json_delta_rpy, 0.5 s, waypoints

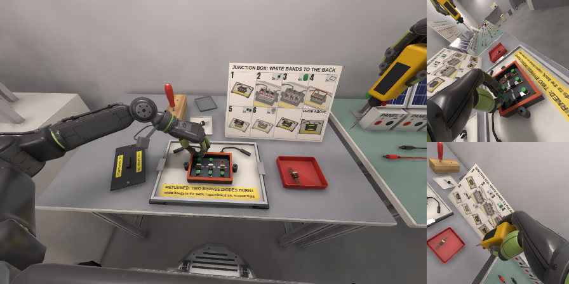R 455 -379 331, 0 0 -100, 94 34 0, 36, tips 16 21 124, 21 72 126, 3 72 125, -13 67 121, -28 67 109. L 420 75 58, 2 -19 -98, -3 98 -19, 4, tips 16 -37 123, 23 -56 125, 6 -56 125, -10 -42 56, -22 -42 51. Base. Head 4 48. Camera 101 3 479, 66 4 -75, 7 -100 0

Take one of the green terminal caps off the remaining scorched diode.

{"right": {"position": {"x": -0.5, "y": 0.5, "z": 1.5}, "grip": 0.22, "thumb": {"thumb_x": 0.9, "thumb_y": 33.9, "thumb_z": -12.0}, "index": {"index_x": -0.5, "index_y": -19.5, "index_z": -5.5}, "middle": {"middle_x": -0.2, "middle_y": -12.1, "middle_z": -3.9}, "ring": {"ring_x": 0.6, "ring_y": -3.9, "ring_z": -1.0}, "little": {"little_x": 0.1, "little_y": -0.1, "little_z": 0.0}}, "left": {"position": {"x": 1.3, "y": 90.2, "z": -12.0}, "rotation": {"roll": 0.7, "pitch": 0.1, "yaw": -0.2}, "grip": 0.00, "thumb": {"thumb_x": 1.3, "thumb_y": -13.6, "thumb_z": -5.1}, "index": {"index_x": -1.3, "index_y": 8.6, "index_z": -3.2}, "middle": {"middle_x": 0.2, "middle_y": 6.8, "middle_z": -3.4}, "ring": {"ring_x": 0.2, "ring_y": 0.1, "ring_z": 0.2}, "little": {"little_x": 0.5, "little_y": 0.4, "little_z": 0.2}}, "base": {"forward": 0.1, "left": 0.2, "turn_left": 0.0}, "head": {"pan": 0.2, "tilt": 0.0}}
